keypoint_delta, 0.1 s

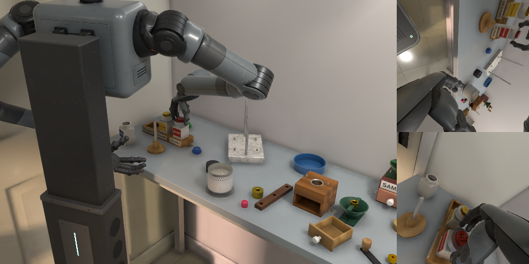R -73 709 1543, 0 100 0, -60 0 80, 54, tips 17 11 123, 27 82 125, 6 82 125, -13 40 66. L -215 675 1211, 93 -35 -12, -37 -90 -24, 96, tips 17 13 122, 29 -106 123, 6 -107 125, -18 -107 121. Base. Camera 818, 0 45 90, 100 0 0

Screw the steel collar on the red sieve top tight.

R501501500492500507507500494t500505500i500495500m500495500r500500501 L500500500
